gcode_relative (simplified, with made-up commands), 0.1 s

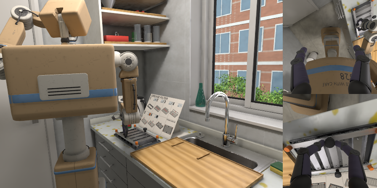R 322 -282 60, 0 -1 -100, 99 13 -1, 23, tips 0 -21 146, 0 19 146. L 284 15 504, 0 0 -100, 0 -100 0, 126, tips 0 75 146, 0 -74 147. Base. Camera -926 -156 552, 97 -19 -17, -20 -98 -4

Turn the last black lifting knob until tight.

T1 G91 G1 X0.6 Y0.0 Z0.3 A0.0 B0.0 C-12.1 S8.5
